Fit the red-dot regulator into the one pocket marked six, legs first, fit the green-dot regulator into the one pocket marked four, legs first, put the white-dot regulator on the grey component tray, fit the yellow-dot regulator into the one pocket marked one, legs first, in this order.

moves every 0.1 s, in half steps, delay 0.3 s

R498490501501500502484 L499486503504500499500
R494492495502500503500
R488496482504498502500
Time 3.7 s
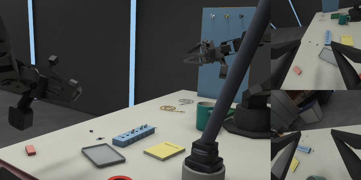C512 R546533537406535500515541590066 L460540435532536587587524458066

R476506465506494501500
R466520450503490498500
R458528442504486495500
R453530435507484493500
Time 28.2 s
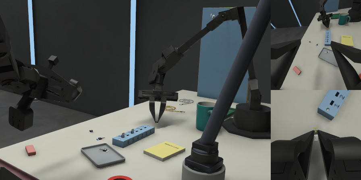C512 R523586511505588453400501492009 L460540435533536587587524458066

hold
R495504496499498503500
R499514496498498501500
R499518496
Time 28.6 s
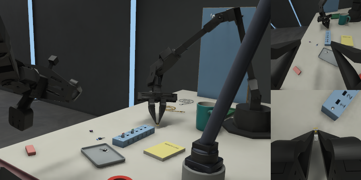C512 R524588511509588454401502484009 L460540435533536587587524458066

R501516497
hold
hold
hold
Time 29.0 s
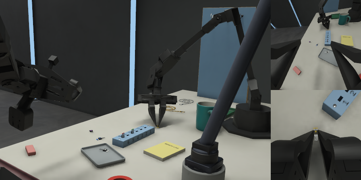C512 R524590511509588453401502484009 L460540435533536587587524458066

R496498501499500503533
R493494500
R491490501
R492482503502498503500
R488458503502492503500
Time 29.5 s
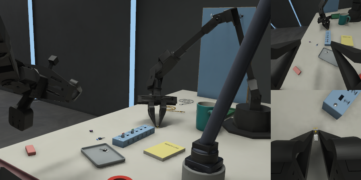C512 R524591511509588453401501484016 L460540435533536587587524458066

R483434504503482505500
R481426504502450503500
R482434502503416501500
R484446501502388499500
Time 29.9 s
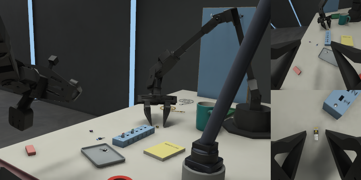C512 R524590511511588453402503482042 L460540435533536587587524458066

R487462499503376493500
R486466500503374493500
R484468499503374493500
R483468497504374495500
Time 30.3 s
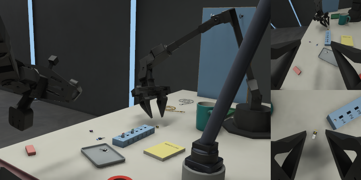C512 R523581512530588463419503442042 L460540435533536587587524458066

R485470496504374495500
R487468495505372497500
R488466493506372498500
R488470493506372498500
